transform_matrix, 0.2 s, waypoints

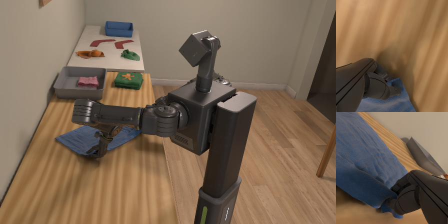R 536 -211 28, 9 2 -100, 98 17 9, 0, tips 12 37 102, 16 50 105, 3 51 105, -10 45 102, -23 46 92. L 509 209 33, 81 34 -49, 52 0 86, 0, tips 14 -33 105, 18 -46 106, 3 -42 106, -10 -38 103, -23 -40 92. Base. Camera -528 1046 964, 51 -73 -46, -78 -61 10
right matrix: -0.173 0.981 0.093 0.536 0.985 0.172 0.018 -0.211 0.001 0.094 -0.996 0.028; gripper: 0.000; thumb: 0.012 0.037 0.102; index: 0.016 0.050 0.105; middle: 0.003 0.051 0.105; ring: -0.010 0.045 0.102; little: -0.023 0.046 0.092
left matrix: -0.290 0.516 0.806 0.509 0.942 0.003 0.337 0.209 0.172 0.857 -0.486 0.033; gripper: 0.000; thumb: 0.014 -0.033 0.105; index: 0.018 -0.046 0.106; middle: 0.003 -0.042 0.106; ring: -0.010 -0.038 0.103; little: -0.023 -0.040 0.092
base: 0.000 0.000 0.000

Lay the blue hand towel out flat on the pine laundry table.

right matrix: -0.173 0.982 0.072 0.535 0.985 0.172 0.019 -0.211 0.006 0.074 -0.997 0.022; thumb: 0.016 0.058 0.091; index: 0.017 0.035 0.099; middle: 0.003 0.043 0.102
left matrix: -0.288 0.521 0.803 0.509 0.941 0.001 0.337 0.209 0.175 0.853 -0.491 0.028; thumb: 0.016 -0.065 0.088; index: 0.016 -0.025 0.098; middle: 0.004 -0.033 0.101
base: 0.000 0.000 -0.002
